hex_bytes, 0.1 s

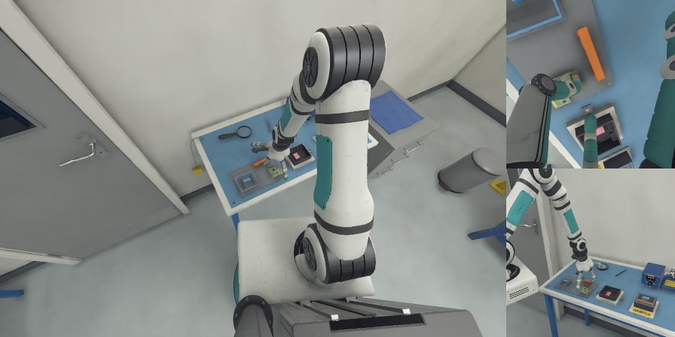R 100 816 522, -4 97 23, 73 -13 67, 100, tips 0 -33 147, 112 -36 129, 68 94 130, -15 20 147, -111 -36 130. Camera 902, 0 87 49, 100 0 0

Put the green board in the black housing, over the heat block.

8057DF8338397F582A5EB800800800800800800800800800800800800800800800
